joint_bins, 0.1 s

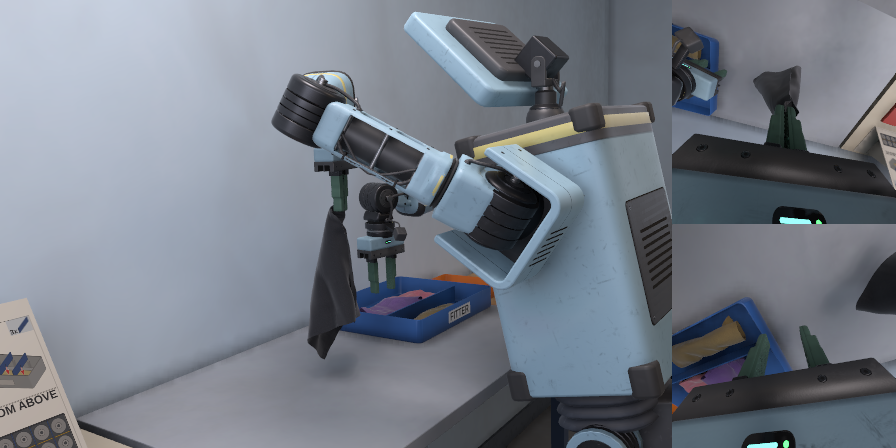R joints 101 26 -93 94 -92 87 -101, 474 -96 151, -1 -1 -100, 19 98 -1, 43. L joints 136 27 -102 95 -60 91 -109, 436 104 367, 0 -1 -100, -9 100 -1, 3. Torso joints 497. Base. Camera -451 1272 534, 60 -78 -14, -79 -60 -5

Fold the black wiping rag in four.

128 128 128 128 128 128 128 100 130 125 130 123 130 132 127 14 128 128 128 128
